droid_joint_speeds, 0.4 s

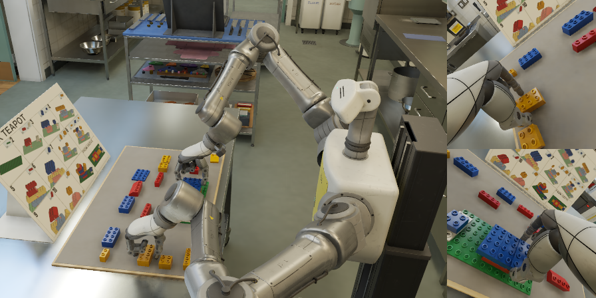R joints 126 53 -113 120 -104 55 -85, 533 -80 906, 0 0 -100, 100 5 0, 39, tips 12 12 134, 16 86 135, 7 48 68, -12 46 60. L joints 71 76 -69 137 53 -79 86, 579 239 877, 0 0 -100, -100 -7 0, 24, tips 14 -23 134, 17 -79 136, 7 -47 80, -11 -44 71. Torso joints 548. Base. Camera 241 1046 1702, 14 -85 -50, -98 -18 3

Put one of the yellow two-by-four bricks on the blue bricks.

[-0.01, -0.01, 0.00, 0.00, -0.02, 0.00, 0.02, 0.77, 0.001, 0.022, -0.005, 0.002, -0.024, -0.007, 0.000, 0.000, 0.000, 0.000, 0.000, 0.000, 0.00, 0.00, 0.00, 0.00, 0.00, 0.00, 0.00, 0.82, 0.002, -0.011, 0.000, -0.003, 0.013, 0.000, 0.000, 0.000, 0.000, 0.000, 0.000, 0.000, 0.000, 0.000, 0.000, 0.000]
